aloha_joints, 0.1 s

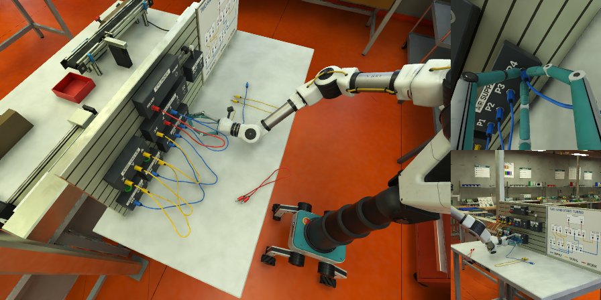R joints 51 31 -94 65 -45 -51 -51, 813 -174 79, 99 -6 -14, -14 1 -99, 14, tips 0 -16 200, 12 1 196, -12 4 197. Torso joints 476. Base. Camera 484 374 899, 14 -47 -87, -95 -31 2
[0.882, 0.536, -1.633, 1.142, -0.790, -0.885, -0.897, 0.08, 0.000, -0.016, 0.200, 0.012, 0.001, 0.196, -0.012, 0.004, 0.197, 0.476, 0.000, 0.000, 0.000]

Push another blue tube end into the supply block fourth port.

[0.882, 0.536, -1.633, 1.142, -0.791, -0.884, -0.896, 0.09, 0.000, -0.011, 0.200, 0.015, 0.009, 0.199, -0.016, 0.010, 0.199, 0.476, 0.000, 0.000, 0.000]
